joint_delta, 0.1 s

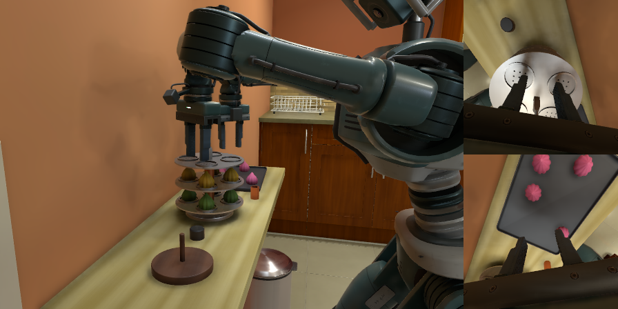R joints 104 53 -101 101 -81 88 -87, 464 -255 985, -1 0 -100, -71 -70 0, 46. L joints 105 18 -98 89 -77 87 -55, 468 33 1015, 2 0 -100, 83 -56 2, 43. Torso joints 379. Base. Camera 188 800 1188, 24 -95 -21, -97 -25 1

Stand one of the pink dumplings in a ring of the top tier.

R509517504537503507536500 L517529510526512516499503 B500500500
